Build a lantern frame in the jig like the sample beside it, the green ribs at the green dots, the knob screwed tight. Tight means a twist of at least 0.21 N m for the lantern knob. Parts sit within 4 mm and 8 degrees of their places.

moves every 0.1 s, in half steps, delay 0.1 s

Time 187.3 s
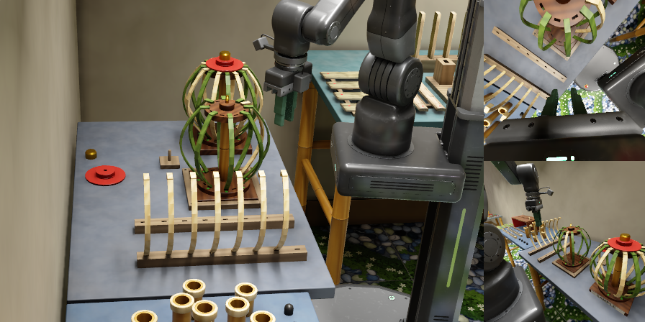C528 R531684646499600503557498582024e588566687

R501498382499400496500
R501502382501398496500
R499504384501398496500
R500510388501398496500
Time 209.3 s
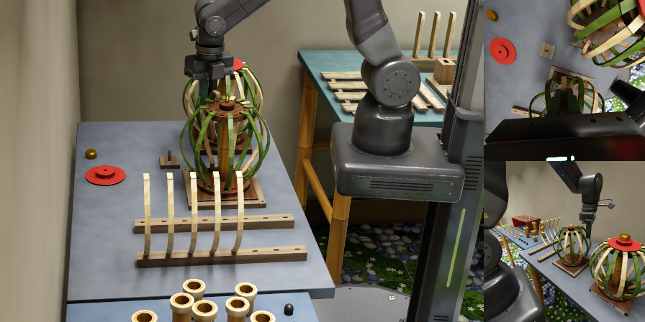C528 R489700699500600498586501551010e553575692

R502504499
R502504499
R502504499
hold
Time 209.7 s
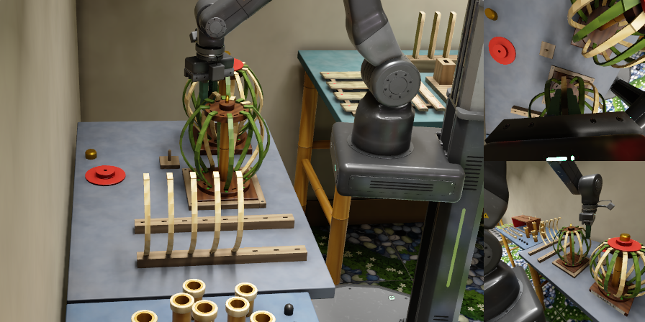C528 R489701699500600498586501551010e552575692

R502506499
R502508499
R502510499
R500500500
R502500499
R502500499
hold
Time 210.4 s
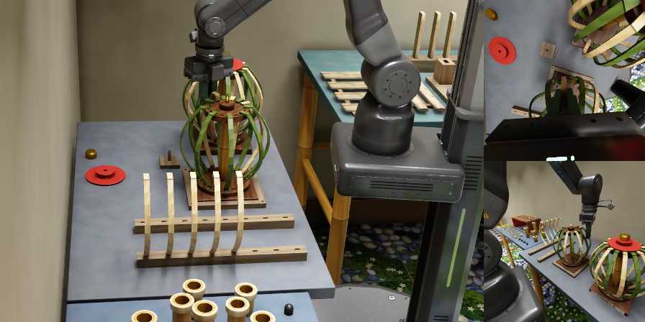C528 R488701699500600498586501551010e552575692

hold
hold
R499494504
R495488512
R488490524
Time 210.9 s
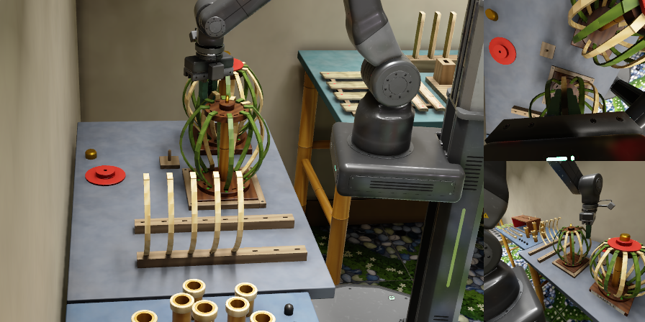C528 R488700700500600498586501551010e553575692

R482496534
R482498534
R487498527502500499500
R494498514
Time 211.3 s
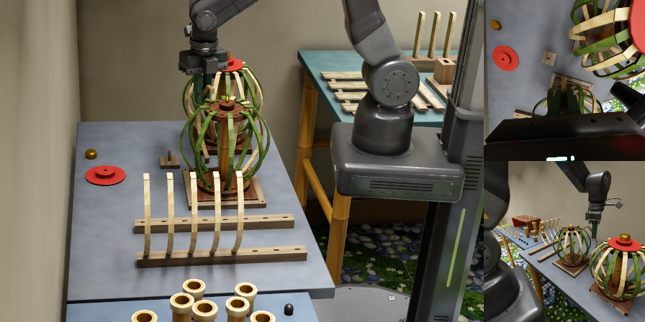C528 R485699706500600498586501551010e550576695

R499498504
hold
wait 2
R503498497
R505500495
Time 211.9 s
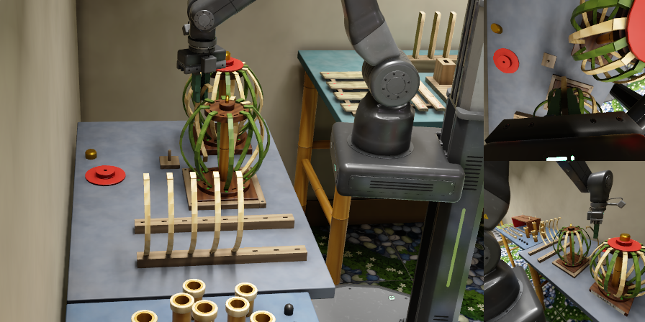C528 R484699707500600499586501551010e550576695

R506500492
R508500490
R508498490
R508498490
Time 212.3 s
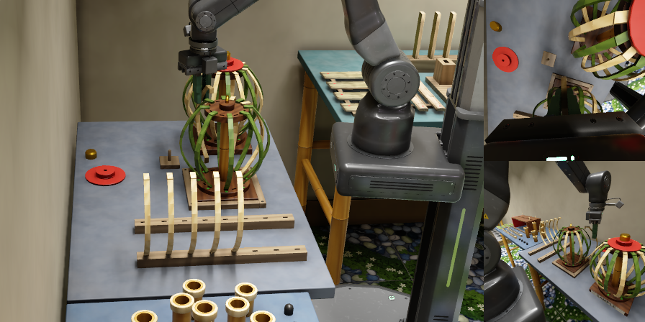C528 R485699706500600499586501551010e550576695

R508500490
R508500490
R508500492
R510500491
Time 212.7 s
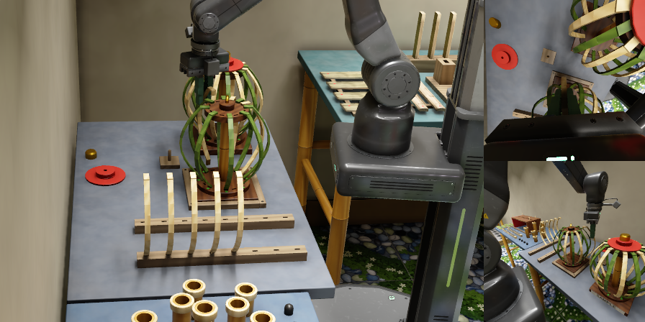C528 R486699703500600499586501551010e551575694

R509500489
R508500490
R508500492
R508500492
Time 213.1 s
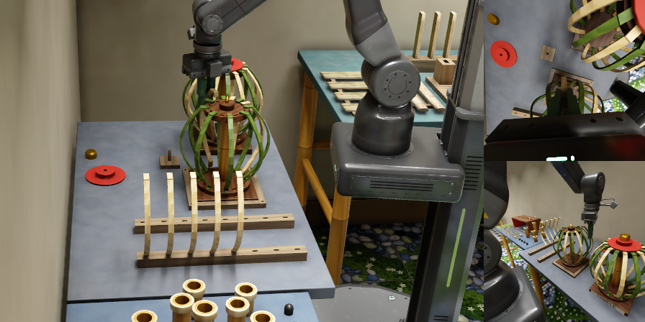C528 R487699701500600499586501551010e552575693

R506500490
R504500493
R505502496
R504502499
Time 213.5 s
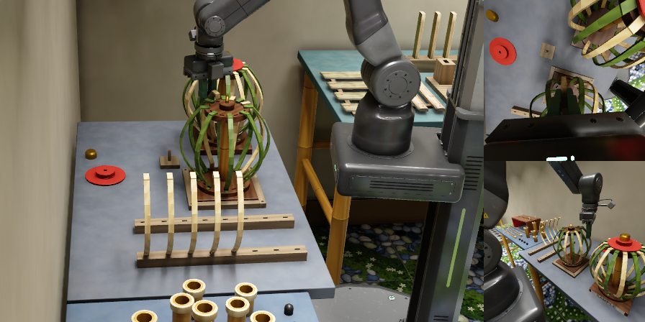C528 R488700699500600499586501551010e553575692

R502504499
R500504500
R502504501
R502502499
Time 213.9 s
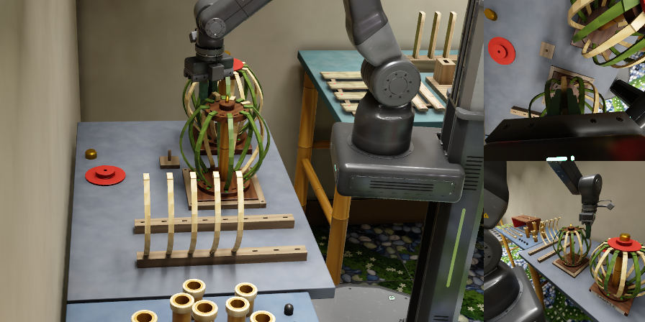C528 R489701699500600499586501551010e552575692

R502504499
R502504499
R502506499
R502506499
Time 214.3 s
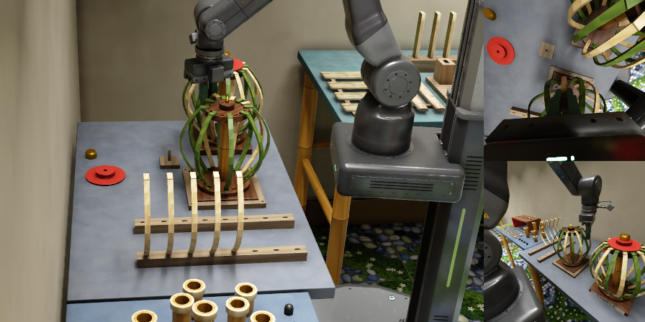C528 R489702699500600499586501551010e551575692

R500506500
R500508500
R500506500
R502502499
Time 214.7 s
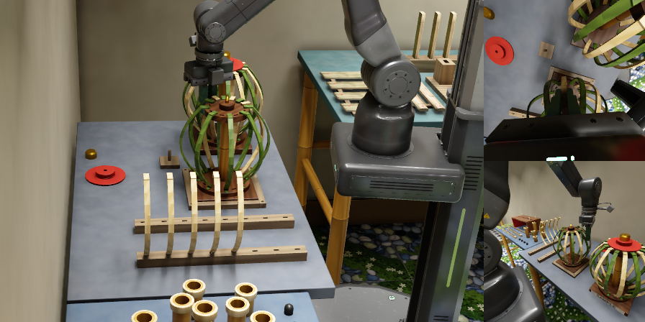C528 R489703699500600499586501551010e550576692

R502498499
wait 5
R502500499498500501510
R502500501498500501505
hold
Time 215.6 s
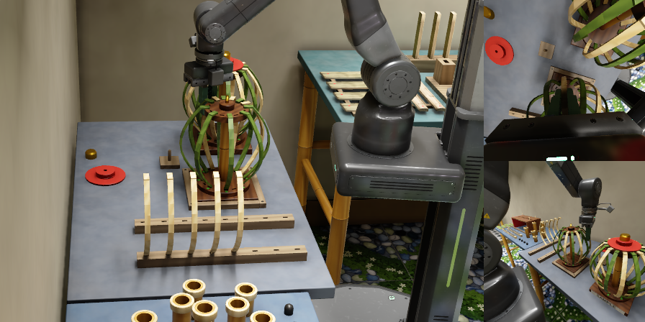C528 R489703699500600498586501551010e550576692

hold
hold
R502498499
R501492502
R496482507
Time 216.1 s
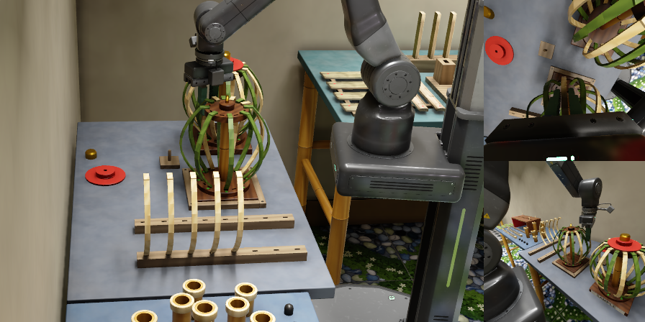C528 R489704699500600498586501551015e550576692

R494470514500498500500
R491456521500496500500
R489448513500484500509
R490444494500462500500
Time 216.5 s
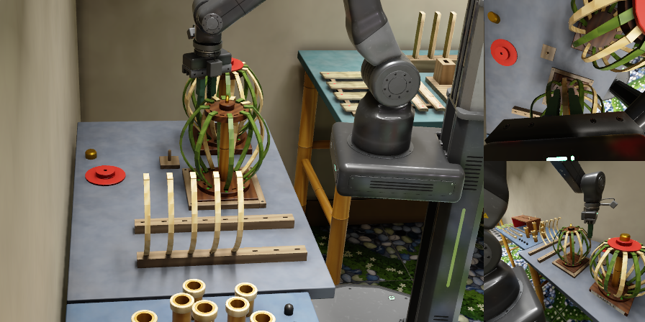C528 R487698702500600498585501552015e553575693

R496446464502444501500
R503448429502434501500
R510452400502430501500
R514460386502430499500
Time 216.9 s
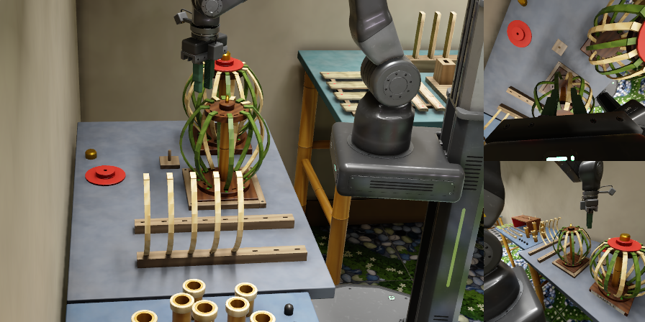C528 R486686695500600499561501580024e560572691

R520468383500432500500
R523472382500432500500
R527476380500430500500
R530482382502428499500
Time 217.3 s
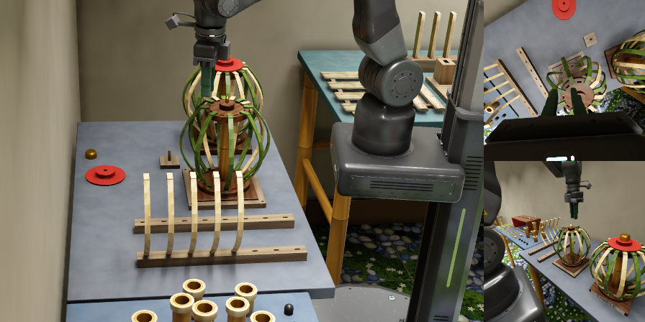C528 R489679670500600500513500599024e566571685

R532486381502426499500
R534492381501424498500
R534498381501424498500
R534506383501424498500
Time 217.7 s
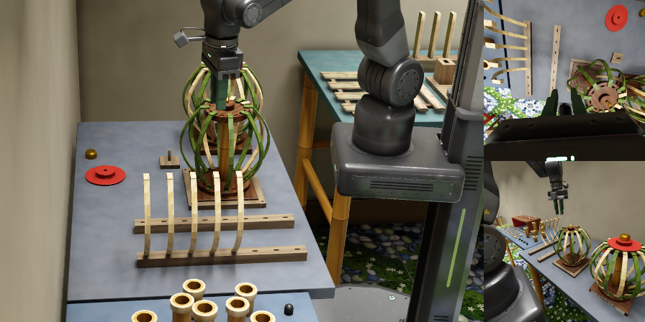C528 R496675644500600503459498591024e569571677

R532514383501424498500
R532524383501424498500
R531532386501426496500
R528540389499430496500
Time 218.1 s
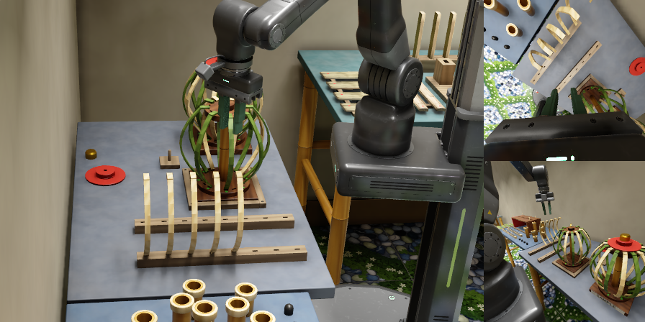C528 R502678618499600505416497554024e568575665

R523550394499434498500
R521560403499438498500
R517564425501448498500
R507562459499460498500
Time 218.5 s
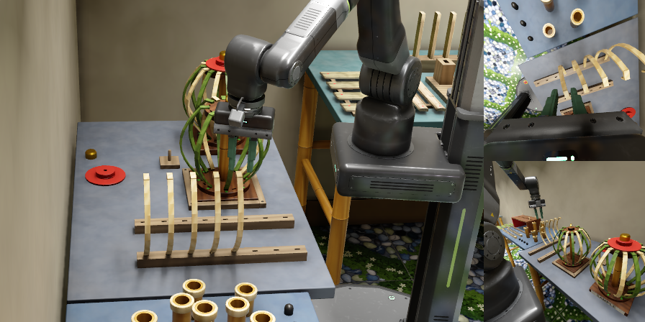C528 R508689595499600505400499507024e564583648

R501556489498474499500
R498550515498488499500
R498542523
R498532521
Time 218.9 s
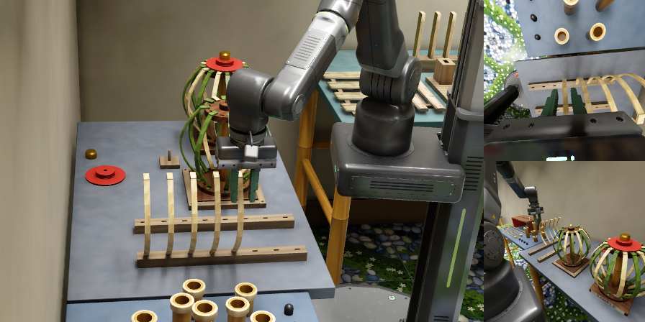C528 R508701591500600505401500486024e561588641

R500522515501500502476
hold
R501502504
R501498502
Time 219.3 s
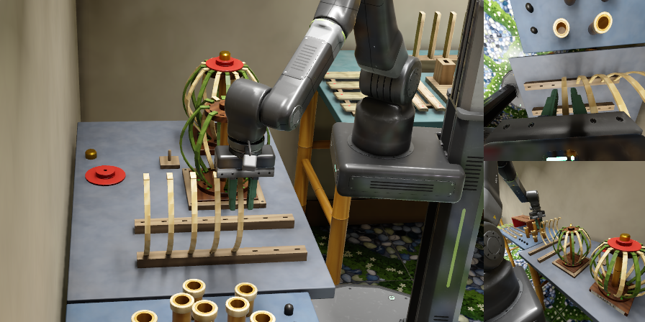C528 R508707594499600505401500486024e560589641

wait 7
R501498502
hold
R501498504
hold
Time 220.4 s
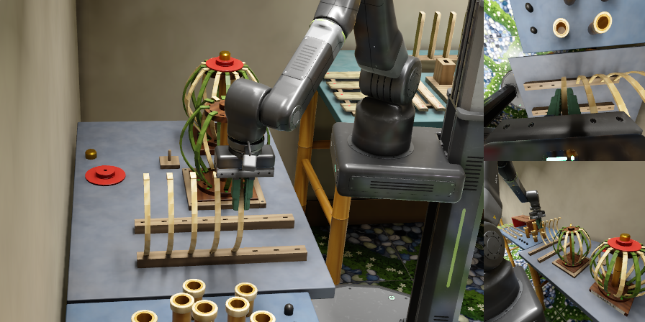C528 R508707594499600505401500486010e560589641

hold
R501498502
R501496502
R501486502
R501472502
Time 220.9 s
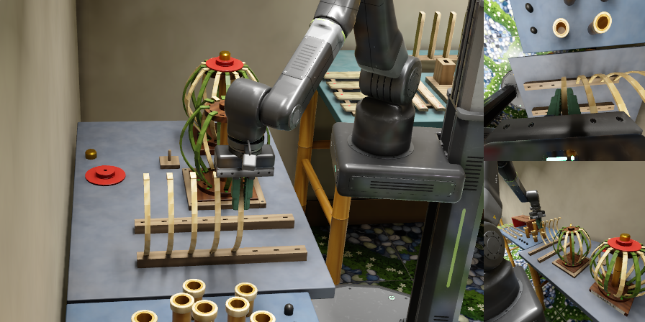C528 R508706594499600505401500486010e560589641

R501456504500504500500
R500444508500510500500
R498432530498530501500
R491424556499550502500
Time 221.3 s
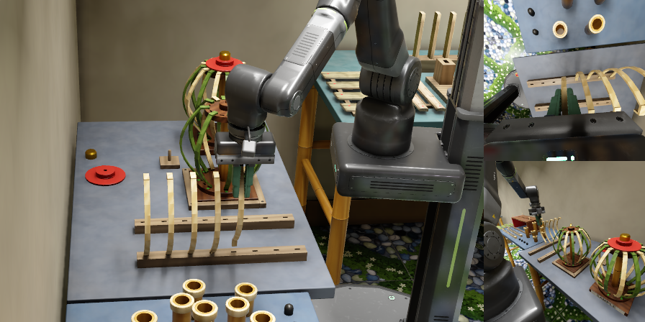C528 R508698594499600505401500489010e562586645

R477424583499566502500
R462430595499574502500
R445440600498576501500
R433448597498574501500
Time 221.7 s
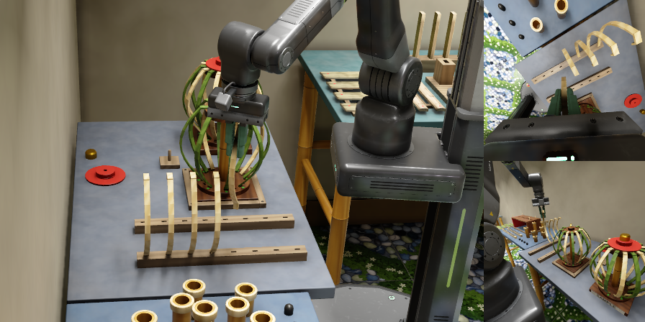C528 R503682610499600504406498534010e565578659

R423456596499568502500
R418462595499564502500
R416470596499560502500
R417480597500556500500
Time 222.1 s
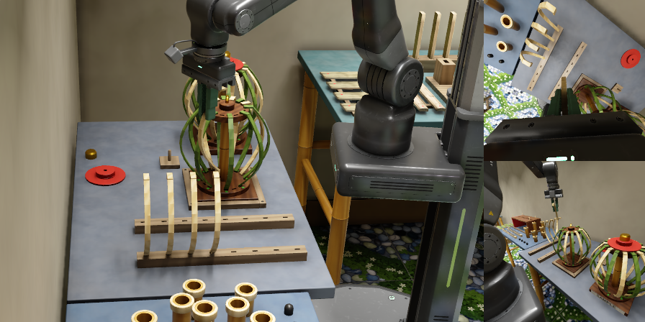C528 R487673630500600502435499576010e561576669

R420488601500552500500
R423496604499548502500
R430506608499544502500
R437516611500540500500
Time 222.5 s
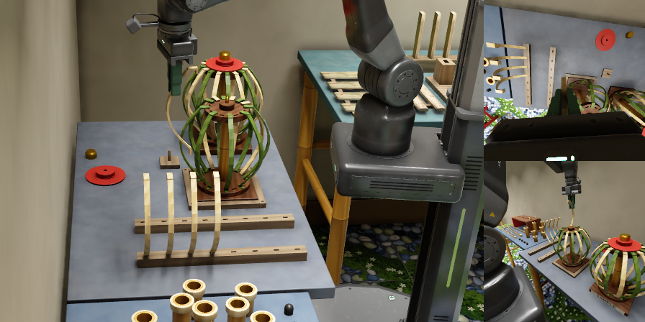C528 R469670652501600501470500595010e552578675

R450532613500538500500
R466546611500536500500
R492564600501534502500
R516576583501530502500
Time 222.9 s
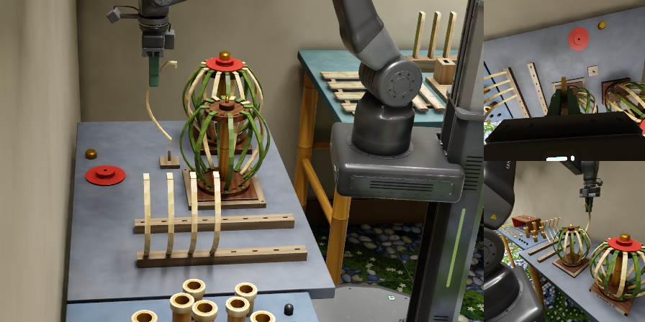C528 R458677676501600499499501600010e542581683

R541582553500526500500
R555578526500522500500
R550558507500516500500
R535534499500510500500
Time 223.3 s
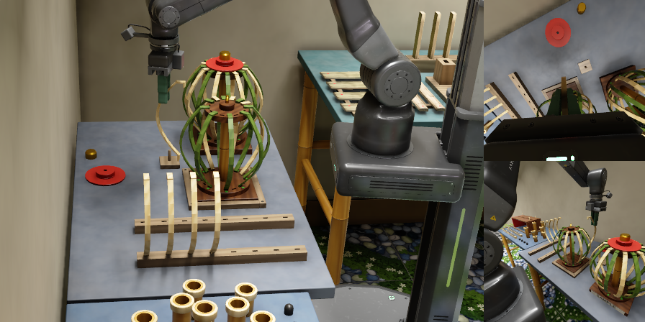C528 R465694688501600499519501598010e540582687

R518516499
hold
hold
hold
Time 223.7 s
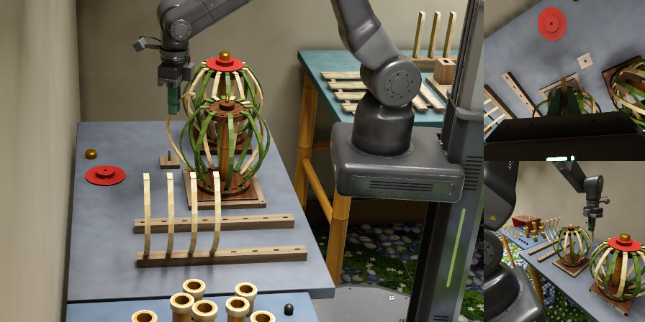C528 R469699688501600499524501597010e540582686

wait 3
R502500499
hold
hold
R502498499
hold
hold
R506498500
R512498499
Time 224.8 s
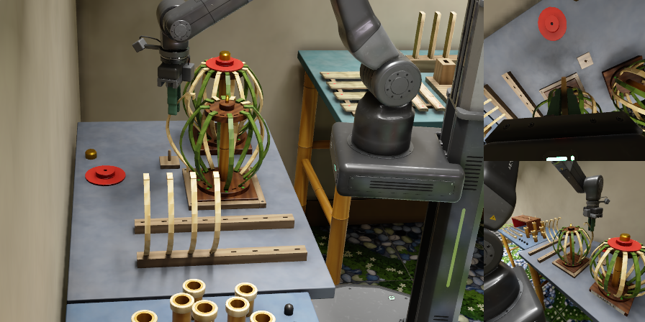C528 R469699688501600499524501597010e540582686

R514500496
R514500496
R512500499
R514498498
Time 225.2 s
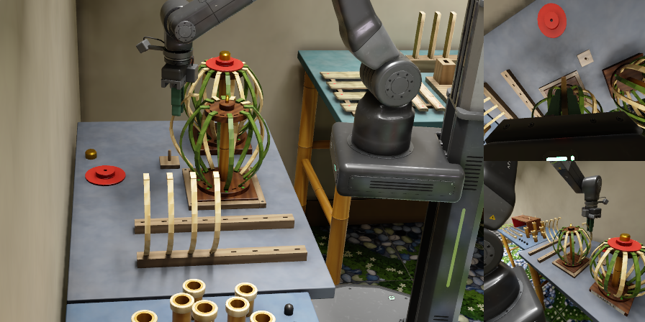C528 R472699687501600499524501597010e542581686

R514498498
R514500496
R512500497
R512500499
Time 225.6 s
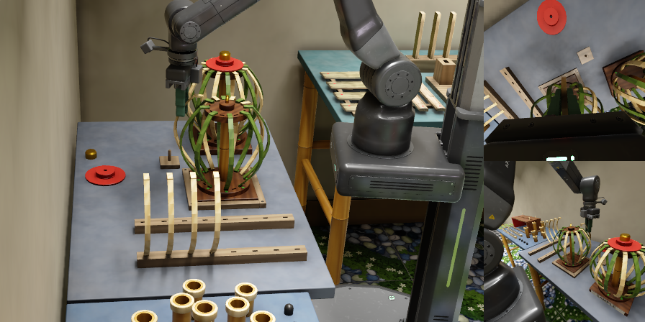C528 R474699686501600499524501597010e543580686

R514500498
R514500498
R512498499
R512498499
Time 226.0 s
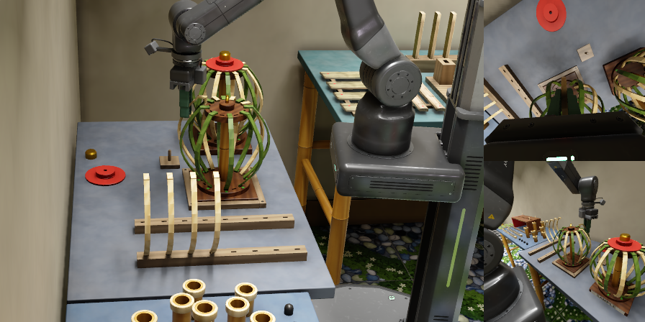C528 R476700686501600499524501597010e545579686

R512500499
R510502497
R506502498
R502502499
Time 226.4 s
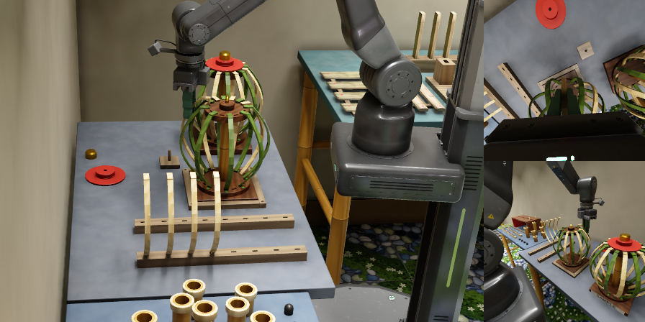C528 R478700685501600499524501597010e546579686

R502504501
R502504501
hold
R504504499
R504506499
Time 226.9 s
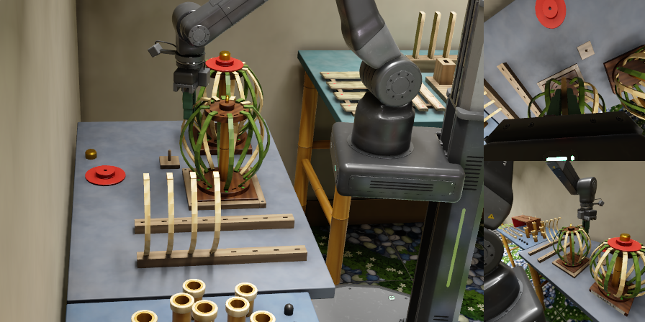C528 R478701685501600499524501597010e545579686

R504508499
R502512499
R502498501
hold
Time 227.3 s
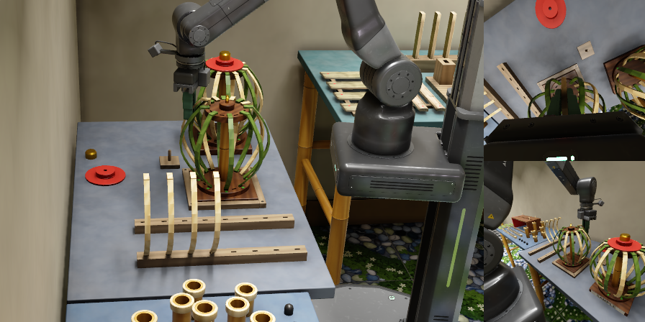C528 R478701685501600499523501597010e545579685

hold
R502500499
hold
hold
R496492501
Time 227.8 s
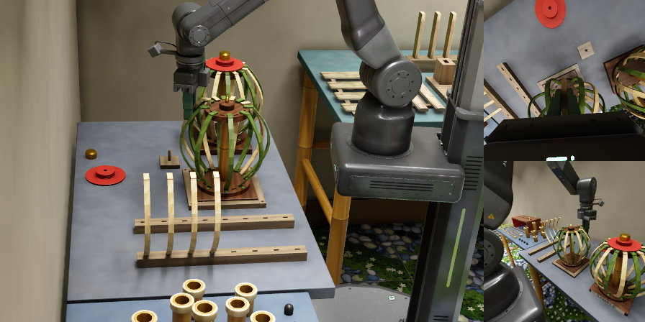C528 R478701685501600499524500597010e546579685

R490486503
R475488509
R464496512
R463500510
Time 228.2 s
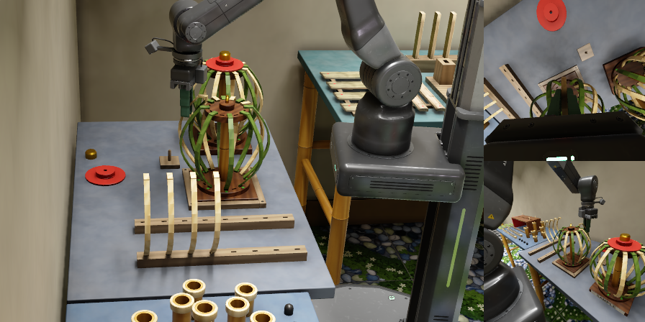C528 R475699686501600499523501597010e545579686

R473498507
R486496504501500502500
hold
R502500501
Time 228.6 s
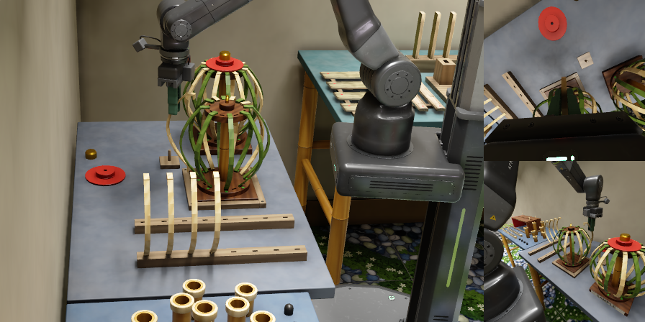C528 R469699688501600499524501597010e541582686

hold
hold
hold
R506500498
R510500497
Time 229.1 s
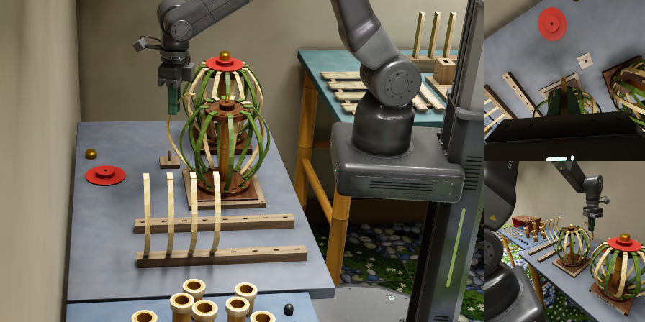C528 R469699688501600499524501597010e541582686

R512498499
R512498499
R514500498
R514500498
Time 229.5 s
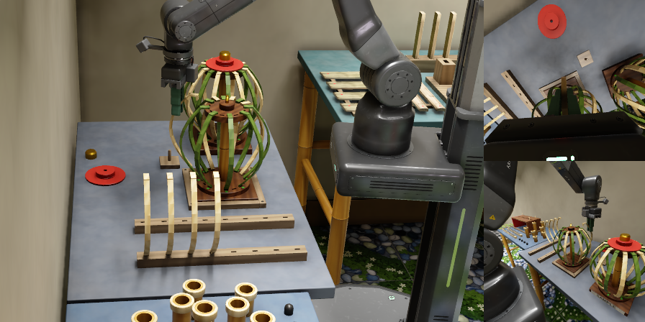C528 R471699687501600499524501597010e542581686

R514498498
R512498497
R512500497
R514500498
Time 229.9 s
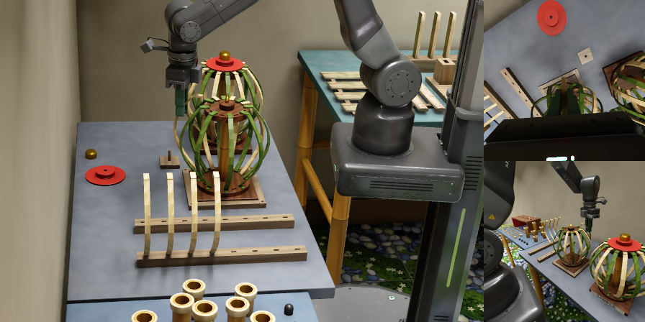C528 R474699686501600499524501597010e543580686

R514500498
R514498498
R512500499
R514500498
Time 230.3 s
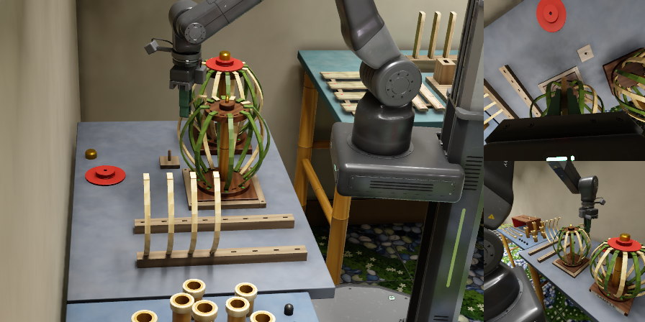C528 R476699686501600499524501597010e545579686

R514500498
R510500499
R506500498
R504502499
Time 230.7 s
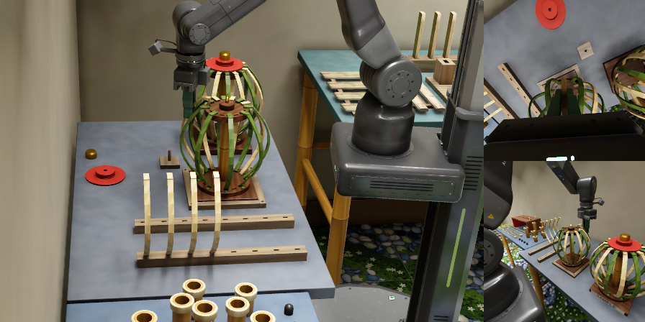C528 R478700686501600499524501597010e546579686

R502504499
R502504501
R502504501
R502502499
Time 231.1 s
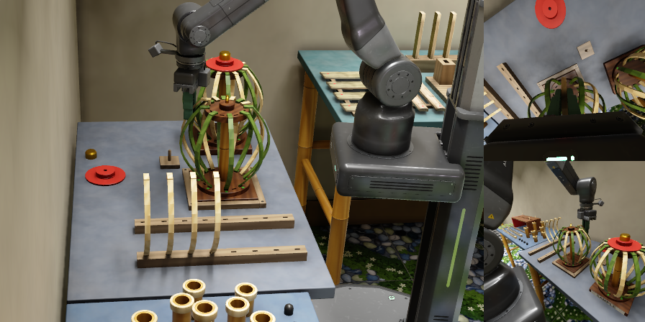C528 R478701685501600499524500597010e546579685

R501502498
R502502499
R502504499
R502506501
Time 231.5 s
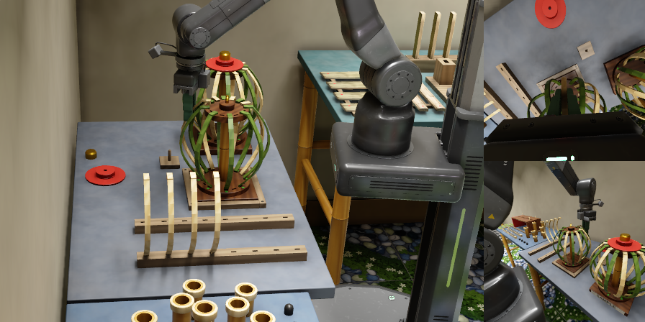C528 R478702685501600500524500597010e545579685

R502508499
R502508499
R502506499
R502504501
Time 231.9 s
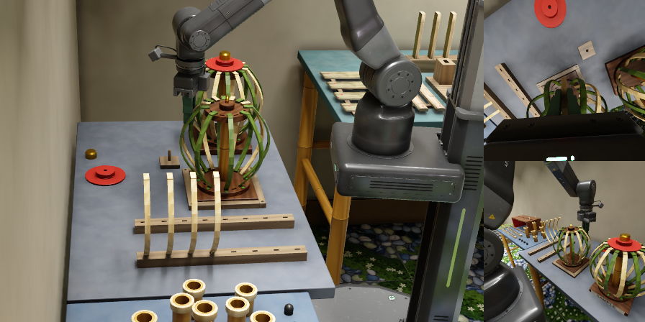C528 R478703685501600499524500597010e544580685

hold
hold
R502500501500500500510
R502500501500500500505
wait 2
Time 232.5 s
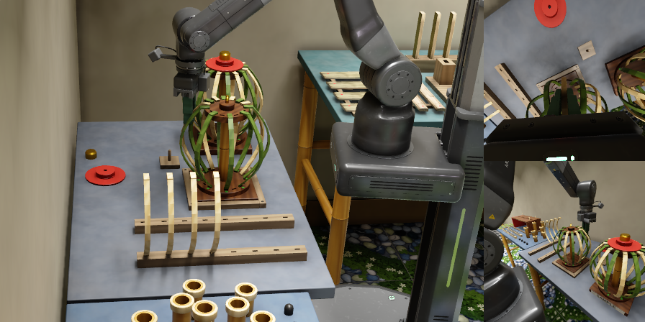C528 R478704685501600499524501597010e544580685

hold
R502500499
hold
R498490501
R491476505
